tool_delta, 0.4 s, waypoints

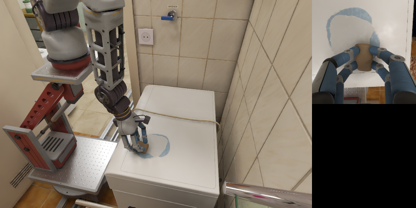R -75 566 456, 29 96 -7, -24 0 -97, 19, tips 18 -17 147, 18 18 148, -18 18 149, -18 -18 149. Camera 1397, -1 63 78, 100 2 0

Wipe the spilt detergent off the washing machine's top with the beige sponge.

R518536506500500500485t500502499i500496499m500493498r500506498
